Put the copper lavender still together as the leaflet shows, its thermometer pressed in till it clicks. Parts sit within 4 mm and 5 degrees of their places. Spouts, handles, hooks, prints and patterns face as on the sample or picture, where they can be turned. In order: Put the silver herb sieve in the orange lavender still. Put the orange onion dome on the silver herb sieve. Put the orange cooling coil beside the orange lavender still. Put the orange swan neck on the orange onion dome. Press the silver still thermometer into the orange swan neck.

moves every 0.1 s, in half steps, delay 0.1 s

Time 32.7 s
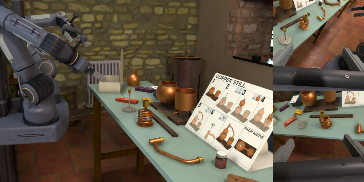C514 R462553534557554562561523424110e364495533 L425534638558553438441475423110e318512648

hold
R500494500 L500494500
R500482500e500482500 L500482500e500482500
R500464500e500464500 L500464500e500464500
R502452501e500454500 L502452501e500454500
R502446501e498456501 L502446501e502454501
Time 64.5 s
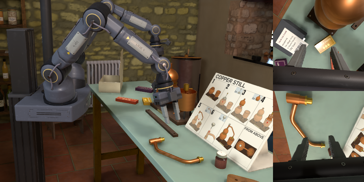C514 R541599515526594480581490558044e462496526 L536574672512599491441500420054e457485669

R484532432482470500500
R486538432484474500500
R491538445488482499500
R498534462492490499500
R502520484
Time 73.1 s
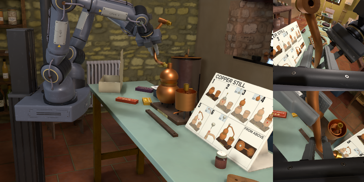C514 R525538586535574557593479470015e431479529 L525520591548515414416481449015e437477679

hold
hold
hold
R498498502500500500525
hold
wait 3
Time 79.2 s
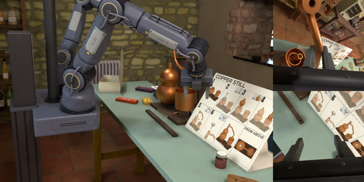C514 R564573508518585550597494476068e485490500 L553529615587546482520434427015e431477649

R535568422492514507500 L512510517483472521500
R535570422492514507500 L510510516483472521500
R534570423493514505500 L510510516483472521500
R534572425493514505500e548574470 L508510515483472521500
R535574432495512506500 L508510515483472521500
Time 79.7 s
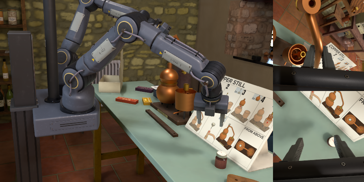C514 R574592488518588543593499464068e499507493 L556533619579562496550432447015e437478646

R532574442496510505500 L508512515483474521500
R524560465 L509512513483474521500
R514546485497504501500 L507512514483472521500
R506522496498502499500 L506512512483472521500
L504512511483472521500
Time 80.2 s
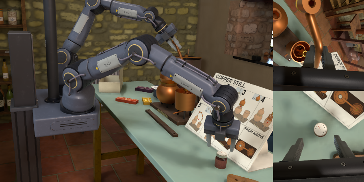C514 R580606479517590540591500460068e506522490 L559537622565576503574439473015e446482643

L504514511483472521500e546526502
L504516511483474521500e546530506
L503518512483474521500e546534506
L501520507484476519500e543534503
L498522504489480515500e536528504
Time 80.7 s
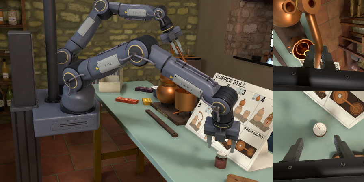C514 R580606479518590540591500459068e506522490 L561542624547588504588453501015e457489643

L498522504493486510500e525522503
L498512504496492505500
L496502503
hold
hold
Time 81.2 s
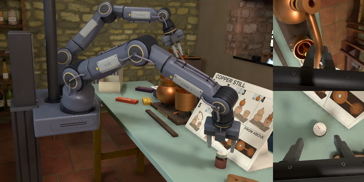C514 R580606479518590540591500460068e506521490 L561546625543590504590457508015e460492644

hold
hold
L496496503
L496494503
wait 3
L495510502
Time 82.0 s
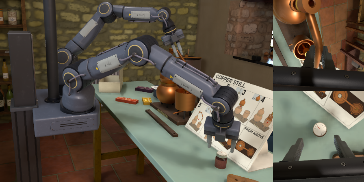C514 R580606479518590540591500460068e506521490 L561545625543590504590457508015e460492644

L494522504500498500500
L494522504
L496516500
L496514500
L496516500
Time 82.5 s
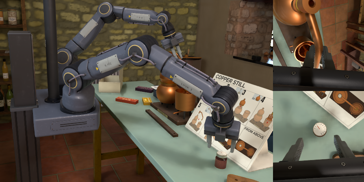C514 R580606479518590540591500460068e506521490 L561551625542590505590457509015e460492645

L496514500
L497512501
L497506501
hold
hold
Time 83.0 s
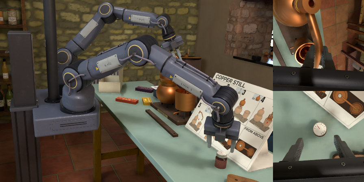C514 R580606479518590540591500459068e506521490 L561554625542590506590457509015e461493645

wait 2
R507514512
R516532523
R514540527
R509538522
R505532518
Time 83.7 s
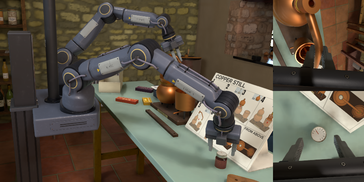C514 R583613483518590540591500459068e509526491 L561554625542590506590457509015e461493645

R504524515
R500512509
hold
hold
R498496499500500500460
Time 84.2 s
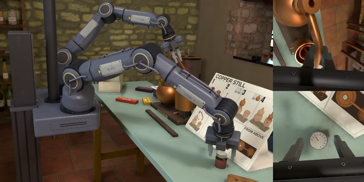C514 R584618485518590540591500460068e510528491 L561554625542590506590457509015e461493645

R497496501500500500460
R497498501500500500460
hold
R497498501500500500460
R497496501500500500460
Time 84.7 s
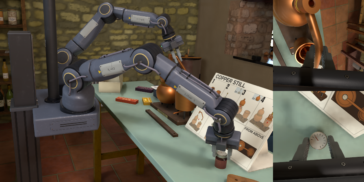C514 R584618485518590540591500460037e510528491 L561554625542590506590457509015e461493645

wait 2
R497494501 L497500501498500499525
R497478501
R497458501
R497444501
R495442506
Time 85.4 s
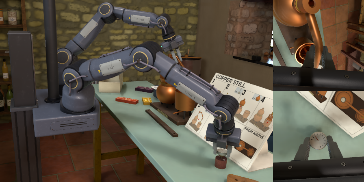C514 R584612485518590540591500460037e509524492 L561554625542590506590457509018e461493645

R490436526
R485434550
R478432574
R475436585 L495494502
R473442589 L487476500
